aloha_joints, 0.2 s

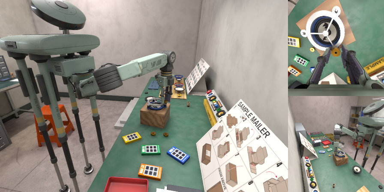R joints 27 111 -80 102 -67 95 -80, 645 219 160, 0 0 -100, 37 93 0, 33. Torso joints 610. Base. Camera 947 -542 533, -47 79 -40, 87 50 -2
[0.479, 1.943, -1.400, 1.788, -1.170, 1.651, -1.403, 0.28, 0.610, 0.000, 0.000, 0.000]

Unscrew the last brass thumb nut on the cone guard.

[0.479, 1.945, -1.403, 1.787, -1.168, 1.647, -0.934, 0.28, 0.611, 0.000, 0.000, 0.000]
